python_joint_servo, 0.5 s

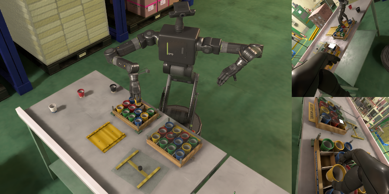R joints 71 51 -66 112 60 -69 33, 496 -167 948, 0 -1 -100, 90 44 0, 40, tips 15 17 125, 24 72 126, 7 72 125, -10 41 60, -22 40 54. L joints -12 92 41 103 123 -87 -40, 352 400 1117, 0 0 -100, -50 87 0, 96, tips 15 12 123, 21 -106 124, 4 -106 125, -13 -107 122, -28 -104 102. Torso joints 283. Base. Camera 1854 385 2265, -70 -26 -66, -31 95 -4
right.servo_j([1.243, 0.894, -1.157, 1.962, 1.052, -1.213, 0.574])
right.gripper.move(0.040)
right.move_thumb(0.015, 0.017, 0.125)
right.move_index(0.024, 0.072, 0.126)
right.move_middle(0.007, 0.072, 0.125)
right.move_ring(-0.010, 0.041, 0.060)
right.move_little(-0.022, 0.040, 0.054)
left.servo_j([-0.201, 1.609, 0.708, 1.793, 2.150, -1.522, -0.691])
left.gripper.move(0.096)
left.move_thumb(0.015, 0.012, 0.123)
left.move_index(0.021, -0.106, 0.124)
left.move_middle(0.004, -0.106, 0.125)
left.move_ring(-0.013, -0.107, 0.122)
left.move_little(-0.028, -0.104, 0.102)
torso.move(0.283)
base.move(0.000, 0.000, 0.000)

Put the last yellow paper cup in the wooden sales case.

right.servo_j([1.196, 0.894, -1.213, 1.951, 0.980, -1.141, 0.595])
right.gripper.move(0.043)
right.move_thumb(0.015, 0.016, 0.125)
right.move_index(0.024, 0.073, 0.125)
right.move_middle(0.007, 0.074, 0.125)
right.move_ring(-0.011, 0.041, 0.059)
right.move_little(-0.021, 0.040, 0.054)
